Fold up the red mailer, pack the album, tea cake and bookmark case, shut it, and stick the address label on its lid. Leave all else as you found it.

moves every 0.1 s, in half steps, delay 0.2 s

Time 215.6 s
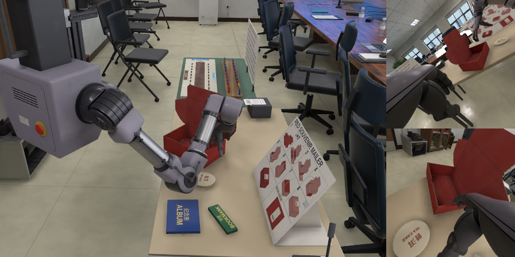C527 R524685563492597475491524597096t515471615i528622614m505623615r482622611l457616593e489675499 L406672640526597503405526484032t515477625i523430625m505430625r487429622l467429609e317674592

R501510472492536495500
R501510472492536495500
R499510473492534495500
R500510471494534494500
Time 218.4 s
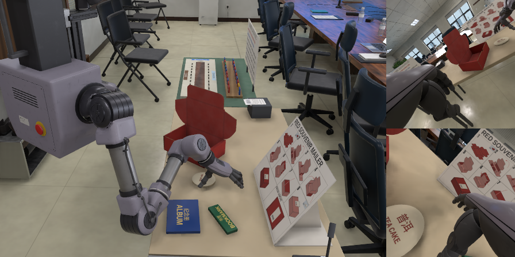C527 R525704530499600500598501518096t515471615i528622614m505622615r482622611l457616593e457686463 L406672640526597503405526484032t515477625i523430625m505430625r487429622l467429609e317674592

B453526478
B448530475
B449529476
B453526478
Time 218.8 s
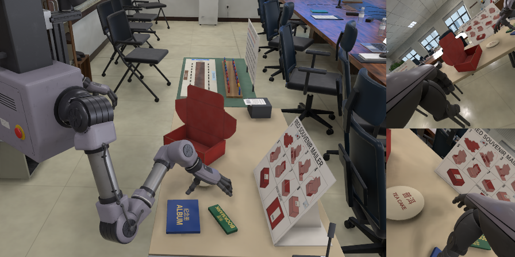C527 R511704516499600500599501513096t515471615i528622614m505622615r482622611l457616593e440686452 L397672632526597502404526488032t515477625i523430625m505430625r487429622l467429609e306674588

B463520483
B474514488
B489507494
hold
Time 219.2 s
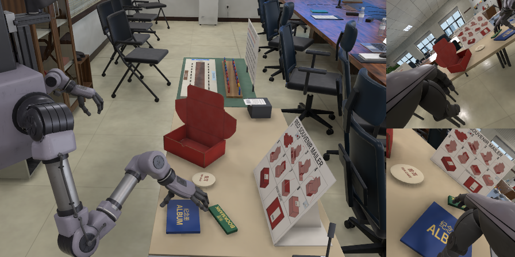C527 R490704499499600500600501507096t515471615i528622614m505622615r482622611l457616593e416686440 L384672621526597500403526494032t515477625i523430625m505430625r487429622l467429609e291674584

hold
hold
hold
hold
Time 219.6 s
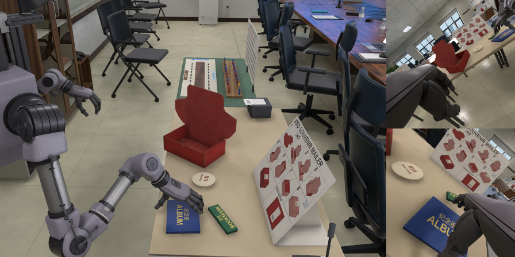C527 R488704497499600500600501506096t515471615i528622614m505622615r482622611l457616593e412686438 L383672621526597500404526495032t515477625i523430625m505430625r487429622l467429609e289674584

hold
hold
hold
R511522502500502500500i500498501m500499501r500499501l500498501
